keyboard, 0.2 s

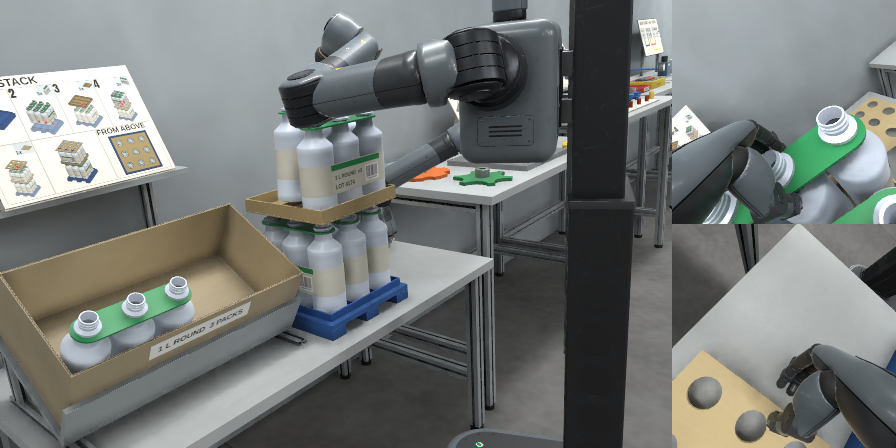R 68 598 1853, -52 71 48, 53 71 -47, 32, tips 17 23 124, 26 71 125, 6 71 125, -13 40 67. L -64 161 1535, -8 100 2, 73 7 -68, 38, tips 17 -16 123, 26 -73 124, 6 -69 124, -15 -73 121. Base. Camera 669, -2 28 96, 100 9 0

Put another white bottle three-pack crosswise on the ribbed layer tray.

R> x1 L> a4 f10 s5 i2 l2 x15
